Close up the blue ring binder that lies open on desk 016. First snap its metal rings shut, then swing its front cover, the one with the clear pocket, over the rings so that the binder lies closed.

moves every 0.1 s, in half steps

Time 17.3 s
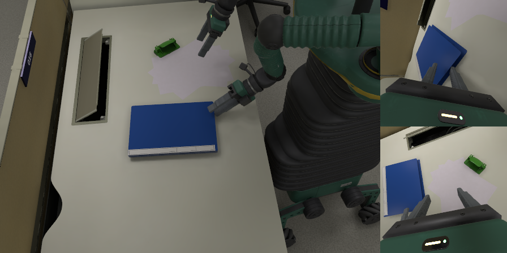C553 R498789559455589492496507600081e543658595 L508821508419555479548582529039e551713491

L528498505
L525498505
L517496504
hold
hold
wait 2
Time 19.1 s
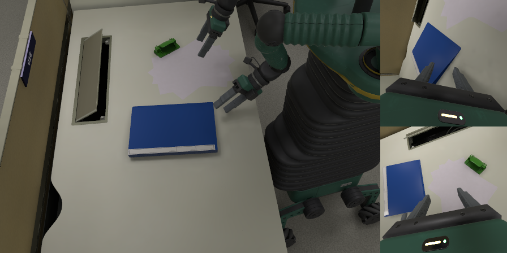C553 R498789558455589492496507600081e543658595 L515817509427565481558575532064e550707488

L520438502508500472500
L517426501509500471508e504396446
L513420502508500472500e513398447
L510424502506500476504e519408455
L506436500506500482500
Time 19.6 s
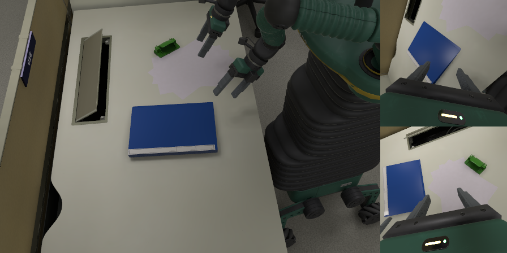C553 R498789558455589492496507600081e543658595 L518799510444581486574557536080e552681476

L504450499502500487500
L502470499502500493500
L503488500500500497500
hold
hold
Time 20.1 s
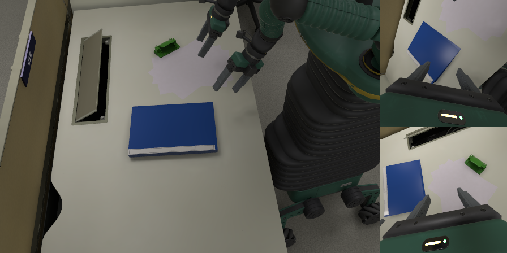C553 R498789558455589492496507600081e543658595 L518794510448584486576553537080e555674473

hold
hold
hold
hold
hold
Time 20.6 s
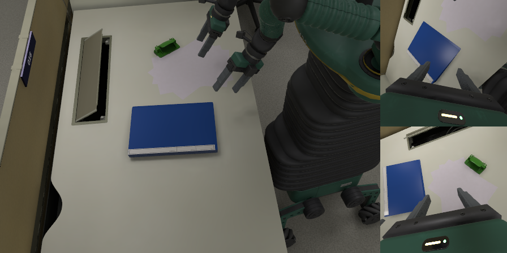C553 R498789558455589492496507600081e543658595 L518794510448584486576553537080e554674473

hold
